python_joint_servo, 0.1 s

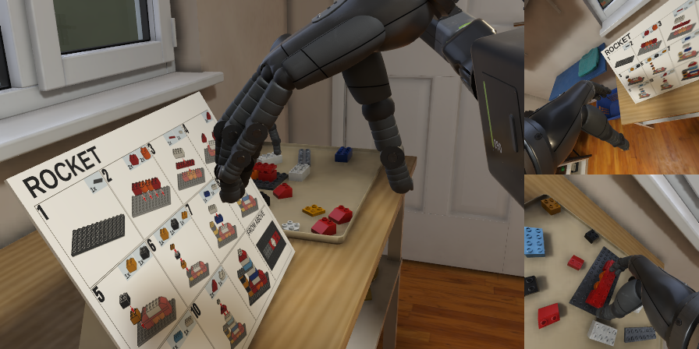R joints -27 125 29 111 79 -52 72, 532 -341 77, -12 4 -99, 95 -30 -12, 82, tips 15 -2 124, 24 94 126, 7 95 126, -10 40 66, -21 39 60. L joints 122 89 -64 115 93 -97 26, 399 423 279, 0 0 -100, -100 0 0, 96, tips 15 12 123, 21 -106 124, 4 -106 125, -13 -107 122, -28 -104 102. Torso joints 138. Base. Camera 401 788 406, 10 -94 -32, -99 -10 -3
right.servo_j([-0.468, 2.181, 0.503, 1.941, 1.373, -0.908, 1.250])
right.gripper.move(0.082)
right.move_thumb(0.015, -0.002, 0.124)
right.move_index(0.024, 0.094, 0.126)
right.move_middle(0.007, 0.095, 0.126)
right.move_ring(-0.010, 0.040, 0.066)
right.move_little(-0.021, 0.039, 0.060)
left.servo_j([2.137, 1.561, -1.123, 2.013, 1.624, -1.692, 0.454])
left.gripper.move(0.096)
left.move_thumb(0.015, 0.012, 0.123)
left.move_index(0.021, -0.106, 0.124)
left.move_middle(0.004, -0.106, 0.125)
left.move_ring(-0.013, -0.107, 0.122)
left.move_little(-0.028, -0.104, 0.102)
torso.move(0.138)
base.move(0.000, 0.000, 0.000)

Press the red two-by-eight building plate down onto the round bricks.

right.servo_j([-0.537, 2.207, 0.510, 1.877, 1.361, -0.856, 1.244])
right.move_index(0.024, 0.095, 0.126)
left.servo_j([2.137, 1.563, -1.123, 2.014, 1.625, -1.692, 0.454])
